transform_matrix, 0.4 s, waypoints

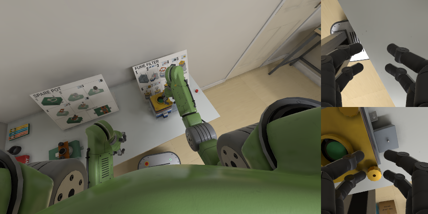R 476 -145 162, 0 0 -100, -1 -100 0, 29, tips 18 -23 146, 18 22 147, -18 22 146, -18 -23 146. L 237 188 180, 0 0 -100, 98 -18 0, 37, tips 19 26 146, 18 -26 147, -18 -26 147, -18 26 147. Base. Camera 93 -10 861, 44 -7 -89, -17 -99 0
right matrix: 1.000 -0.007 -0.002 0.476 -0.007 -1.000 -0.003 -0.145 -0.002 0.003 -1.000 0.162; gripper: 0.029; thumb: 0.018 -0.023 0.146; index: 0.018 0.022 0.147; middle: -0.018 0.022 0.146; ring: -0.018 -0.023 0.146
left matrix: 0.183 0.983 -0.004 0.237 0.983 -0.183 0.001 0.188 0.000 -0.004 -1.000 0.180; gripper: 0.037; thumb: 0.019 0.026 0.146; index: 0.018 -0.026 0.147; middle: -0.018 -0.026 0.147; ring: -0.018 0.026 0.147
base: 0.000 0.000 0.000

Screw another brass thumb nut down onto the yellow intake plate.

right matrix: 0.999 -0.035 -0.002 0.477 -0.035 -0.999 -0.003 -0.145 -0.002 0.003 -1.000 0.161; gripper: 0.014; thumb: 0.018 -0.014 0.146; index: 0.018 0.015 0.147; middle: -0.018 0.015 0.147; ring: -0.018 -0.021 0.147
left matrix: 0.183 0.983 -0.004 0.236 0.983 -0.183 0.002 0.188 0.001 -0.005 -1.000 0.180; thumb: 0.019 0.027 0.146; index: 0.018 -0.027 0.147; middle: -0.018 -0.026 0.146; ring: -0.018 0.026 0.146
